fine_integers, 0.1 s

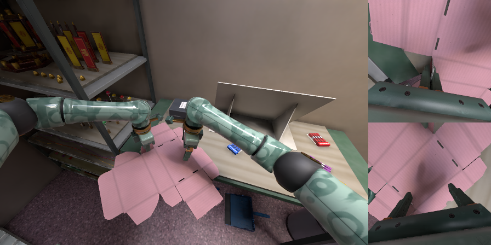R 497 76 79, -1 19 -98, 97 23 3, 91. L 487 247 44, -2 3 -100, -73 -68 0, 2. Base. Head 11 43. Camera 160 16 547, 71 14 -69, 19 -98 0
49719,7571,7905,-18594,-23576,-2204,9098,48729,24696,4387,-28648,12469,495,232,0,0,0,1882,7555

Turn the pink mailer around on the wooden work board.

48703,7387,7750,-17463,-24495,-2116,9098,49122,23955,4428,-27433,14908,477,44,0,-11,-3,1879,7556
